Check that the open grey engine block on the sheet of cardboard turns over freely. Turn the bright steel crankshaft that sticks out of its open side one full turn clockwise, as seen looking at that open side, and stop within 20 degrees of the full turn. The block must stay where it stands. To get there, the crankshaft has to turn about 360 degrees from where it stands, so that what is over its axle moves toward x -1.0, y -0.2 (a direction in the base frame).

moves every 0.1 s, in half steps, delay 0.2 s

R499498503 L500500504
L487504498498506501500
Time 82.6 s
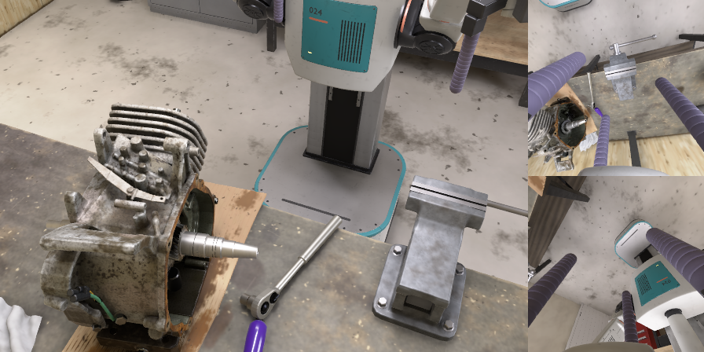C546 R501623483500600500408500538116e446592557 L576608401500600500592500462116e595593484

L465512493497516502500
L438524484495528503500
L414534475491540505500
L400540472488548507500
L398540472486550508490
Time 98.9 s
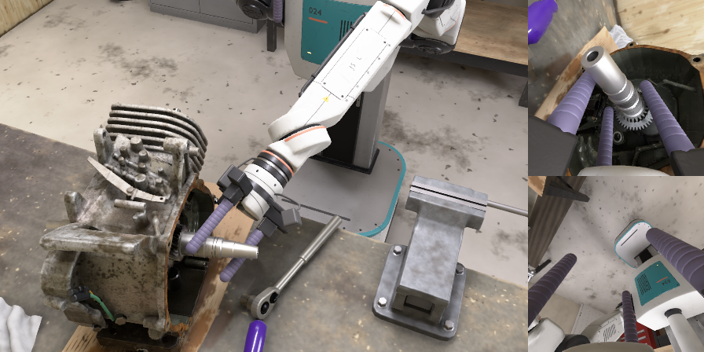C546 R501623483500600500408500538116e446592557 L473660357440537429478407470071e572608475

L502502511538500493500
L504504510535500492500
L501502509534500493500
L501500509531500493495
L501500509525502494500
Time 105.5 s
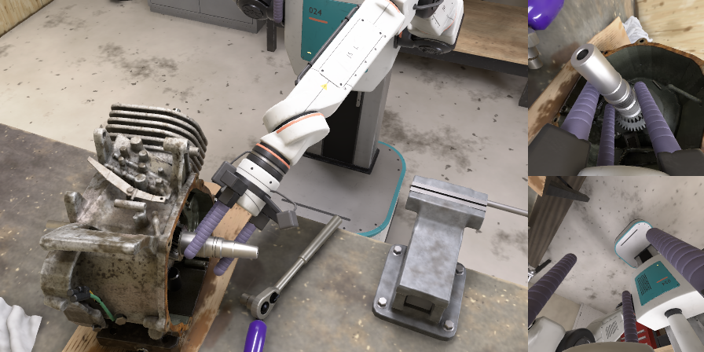C546 R501623483500600500408500538116e446592557 L472660358441547434475412460055e568608477

L503494498455498507500
L503494498455498507500
L502494499456500508500
L502494499456500508500
L503496501460500508500e480538479
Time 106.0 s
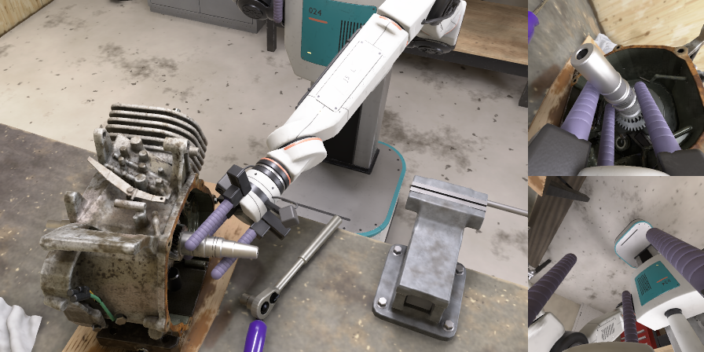C546 R501623483500600500408500538116e446592557 L472658356439514422481402497055e573610472

L503498501468500506512
L502500503482498504500
L502502503492498503500
hold
L504496502498500501504
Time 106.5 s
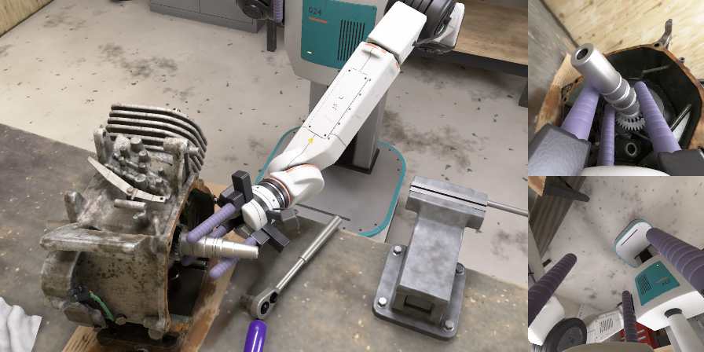C546 R501623483500600500408500538116e446592557 L472657355439487422486405527060e569617469

L506500501509500499500
L508504502526500496500
L508504505538500493500
L505504509544500492500
L505506509547500492500
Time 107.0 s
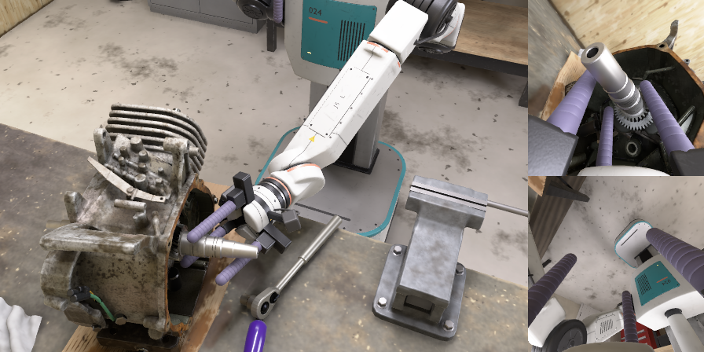C546 R501623483500600500408500538116e446592557 L473658355439494421485403519071e571615470

L503506508545500493500
L501506509542500493500
L501504509542500493500
L502502511541500491500
L502502511540500492500
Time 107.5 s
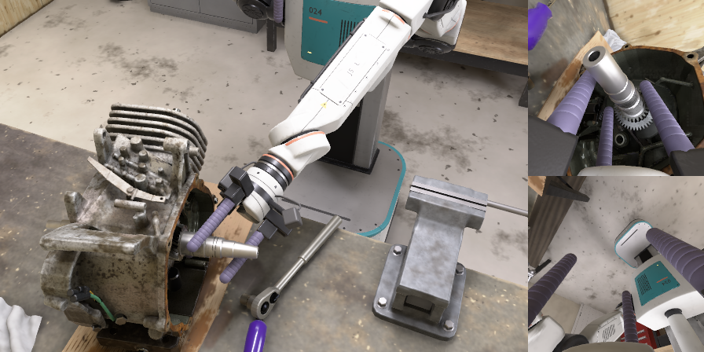C546 R501623483500600500408500538116e446592557 L473660357440530426479405478071e572608475

L502502511538500493500
L504504510538500493500
L504502510535502492500
L501500509532502494500
L500500507529500494495
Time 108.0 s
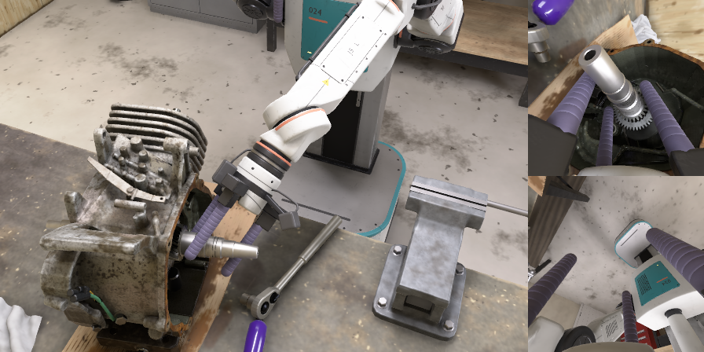C546 R501623483500600500408500538116e446592557 L473661359442556441474419448071e566610476

L500500507525500494500
L501500509520500497473
hold
L504498502498500501500
hold
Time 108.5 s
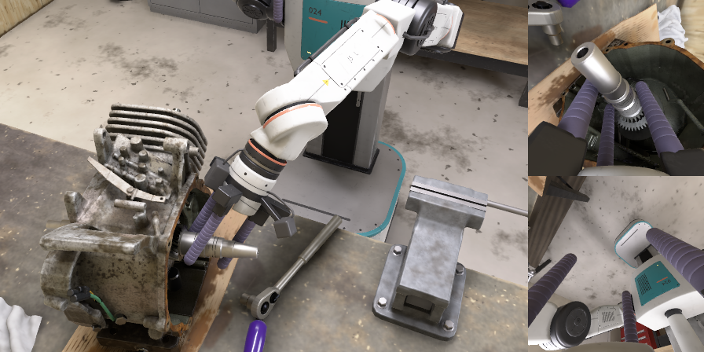C546 R501623483500600500408500538116e446592557 L472661360446573459470437428059e561624468

hold
hold
L503498501488498503500
L503498498474498504500
L502498496468498506500
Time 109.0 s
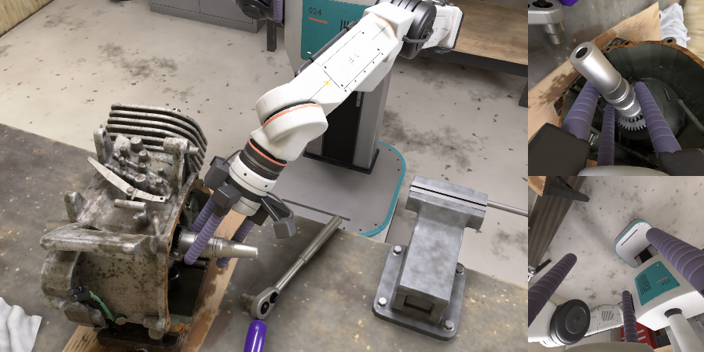C546 R501623483500600500408500538116e446592557 L472661360445573460470438428056e561624468

L504498495466498507500
L504498495464498506500
L504496495462498507500
L504496495460498508500
L504496495459498506500
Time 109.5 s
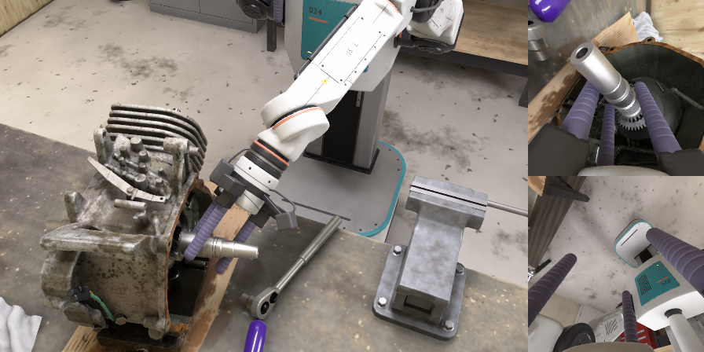C546 R501623483500600500408500538116e446592557 L472660358442555440473418450055e565611475

L504496495458498507500
L502496496456498508500
L502496496456498508500
L502494496456498508500
L503494498458498507500
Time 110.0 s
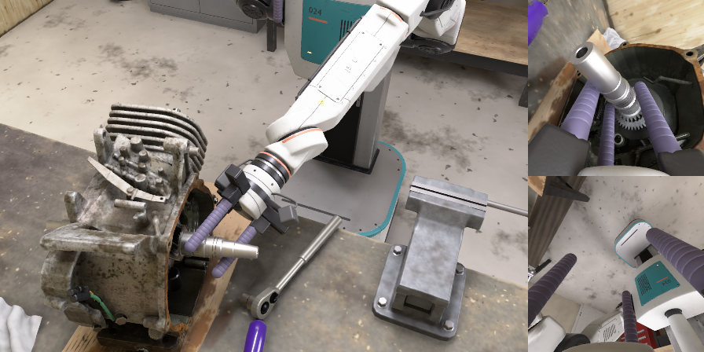C546 R501623483500600500408500538116e446592557 L472659357439528425479404482055e572608475

L503496498465500508500e491532477
L503498501475500506500
hold
hold
L504502502497498502511
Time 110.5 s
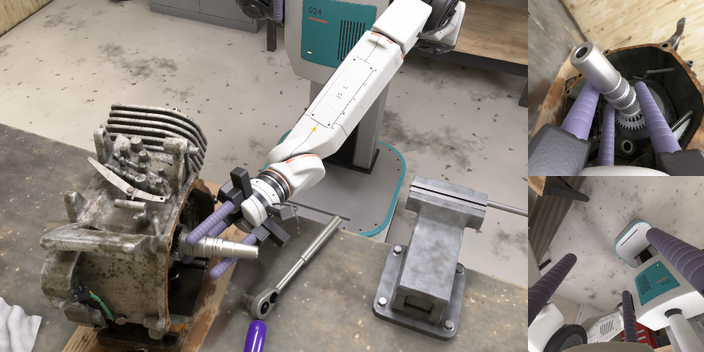C546 R501623483500600500408500538116e446592557 L472657356438498421484403515055e571613470

hold
hold
hold
L502496503501500502504
L510498508
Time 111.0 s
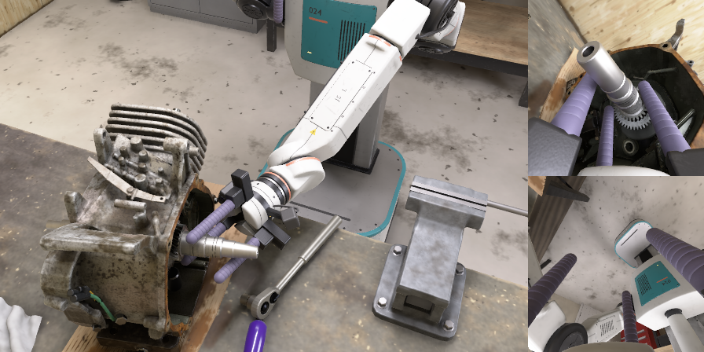C546 R501624483500600500408500538116e446592557 L472658356439496421484403516067e571614470

L520498513502500499503
L530498522506500499500
L537496533513500499511e534468514
L545494545520500497500e545454524
L551488556525500494510e553444536
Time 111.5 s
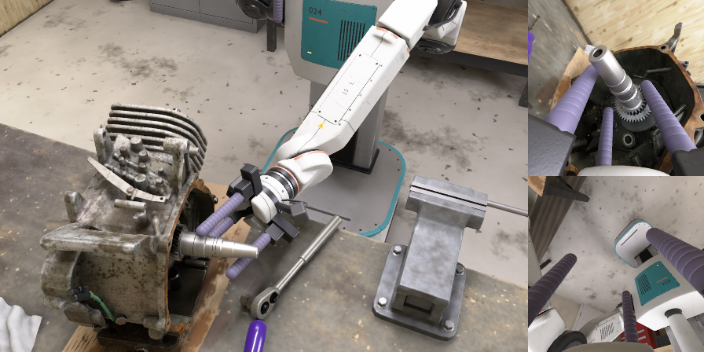C546 R501623483500600500408500538116e446592557 L476658358439499421484402514074e573610472

L553480559529500494500e556440545
L552476557532500494510e552444550
L543474546530500495500e541454547
L533478534523500495500e526468538
L519486519514500496500e511484521
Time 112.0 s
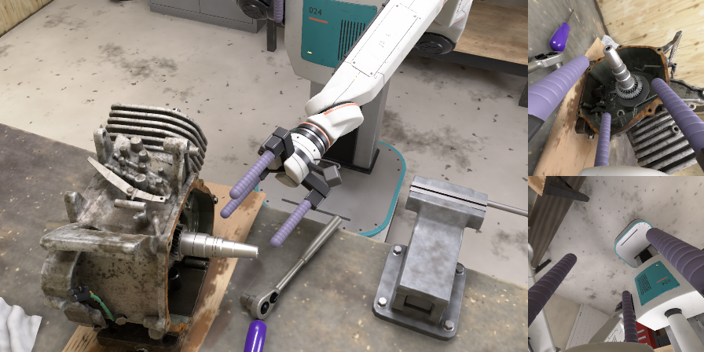C546 R501623483500600500408500538116e446592557 L490654374440522423481403488105e588594483

L507494507506500499500
hold
hold
hold
hold
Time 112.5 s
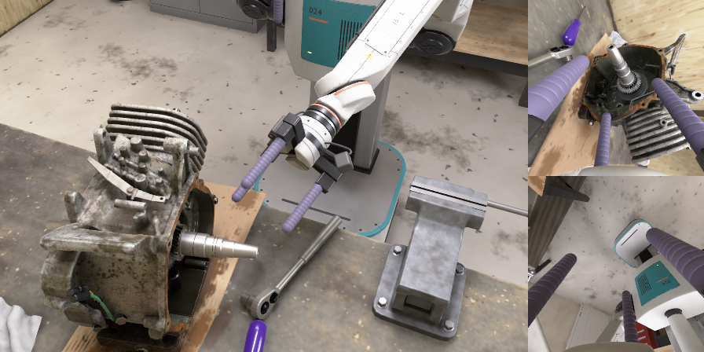C546 R501623483500600500408500538116e446592557 L493652377440529426479404479105e592590489

L499496503
hold
L500496500
hold
hold
hold
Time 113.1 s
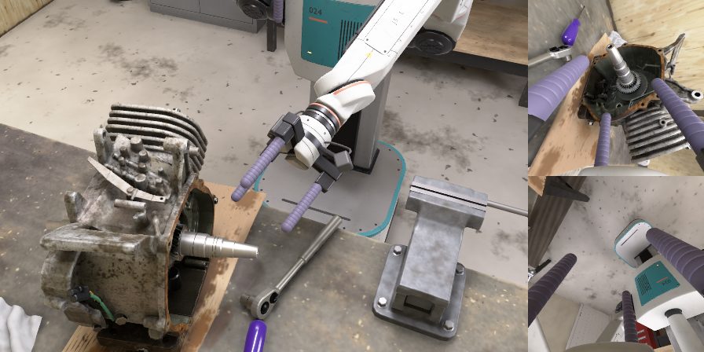C546 R501623483500600500408500538116e446592557 L493651377440529426479404479105e592590489

hold
hold
hold
hold
hold
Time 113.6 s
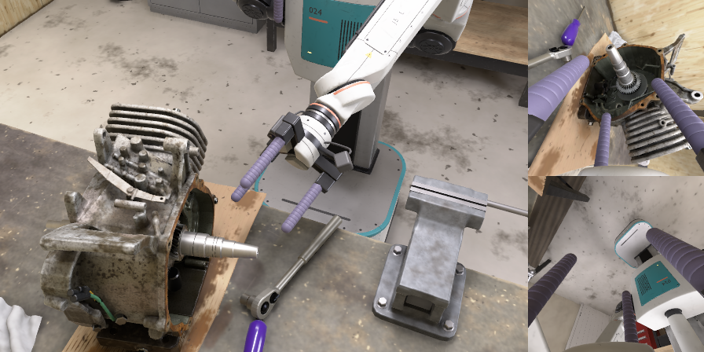C546 R501623483500600500408500538116e446592557 L493651377440529426479404479105e592590489

hold
hold
hold
hold
hold
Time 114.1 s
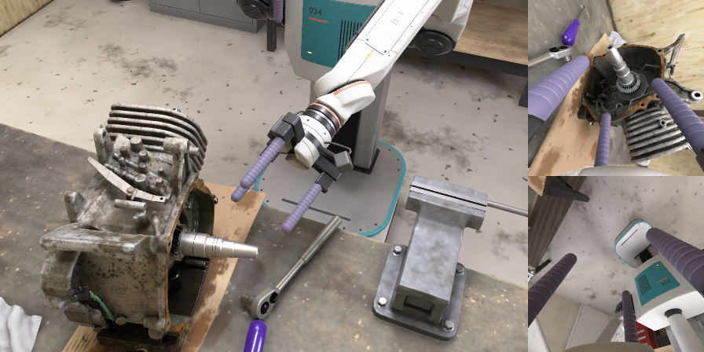C546 R501623483500600500408500538116e446592557 L493651377440529426479404479105e592590489

done
